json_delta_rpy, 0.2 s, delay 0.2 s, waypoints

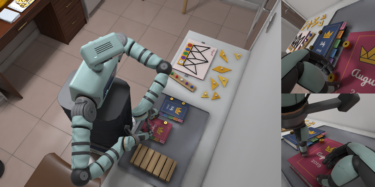R 373 -126 48, -15 69 -71, 97 22 1, 23, tips 13 22 104, 20 57 105, 5 58 106. L 395 -32 46, 0 0 -100, -53 -85 0, 23, tips 12 -21 104, 20 -56 105, 6 -57 106. Base. Camera 546 -639 1438, -18 46 -87, 94 33 -2

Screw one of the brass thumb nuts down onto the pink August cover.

{"right": {"position": {"x": 0.7, "y": 0.0, "z": -3.8}, "rotation": {"roll": -0.3, "pitch": 0.4, "yaw": -0.7}, "grip": 0.32, "thumb": {"thumb_x": -0.3, "thumb_y": 0.4, "thumb_z": 0.0}, "index": {"index_x": 0.0, "index_y": -0.2, "index_z": 0.0}, "middle": {"middle_x": -1.6, "middle_y": 5.9, "middle_z": 2.6}}, "left": {"position": {"x": 0.2, "y": 0.5, "z": 2.7}, "rotation": {"roll": 0.1, "pitch": 0.0, "yaw": 31.7}, "grip": 0.29, "thumb": {"thumb_x": -0.2, "thumb_y": 0.5, "thumb_z": -0.3}, "index": {"index_x": 0.0, "index_y": -0.8, "index_z": 0.1}, "middle": {"middle_x": 0.2, "middle_y": 0.1, "middle_z": 0.0}}, "base": {"forward": 0.5, "left": -0.1, "turn_left": 0.0}}
